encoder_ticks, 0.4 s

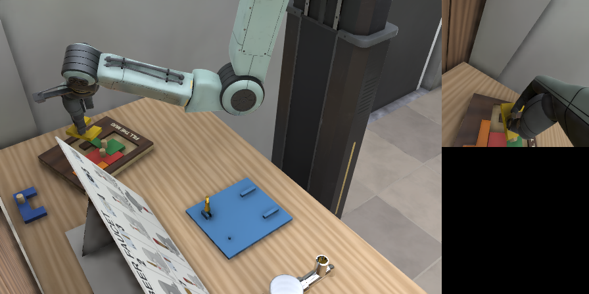R joints 27 4 107 -35 -96 63, 437 -304 873, 0 0 -100, -14 -99 0, 2, tips 20 40 148, 21 69 150, 8 54 76, -14 51 67. Torso joints 702. Base. Camera 672 623 1554, -45 -61 -65, -81 59 1
2354,2094,3270,1651,951,2761,2,20,40,148,21,69,150,8,54,76,-14,51,67,702,0,0,2048

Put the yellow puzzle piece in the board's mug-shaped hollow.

2350,2175,3088,1624,918,2976,0,21,49,146,23,61,148,8,54,76,-14,51,67,702,0,0,2048
